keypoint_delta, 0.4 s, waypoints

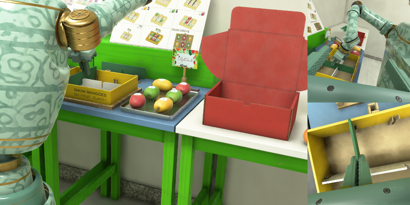R -251 478 1671, 16 91 37, 92 0 -39, 3. L -559 217 1638, 96 7 -25, -25 0 -97, 110. Base. Camera 1334, 1 34 94, 100 -4 0

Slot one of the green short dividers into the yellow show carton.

R501525500503499498495499501
